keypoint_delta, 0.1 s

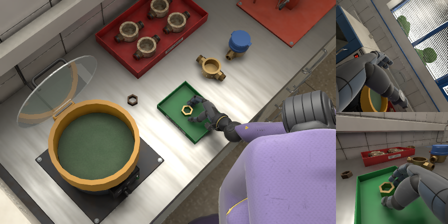R 167 1392 631, -71 70 12, 5 -12 99, 43, tips 17 12 105, 26 71 107, 7 71 107. L -20 912 62, 1 -17 98, 100 -8 -3, 83, tips 17 11 104, 26 -92 107, 7 -92 107. Camera 1408, 5 91 41, 100 -6 0

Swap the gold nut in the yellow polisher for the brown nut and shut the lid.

R499498500500500496500499505t499496500i500500500m500501500 L500500500500500500500500500
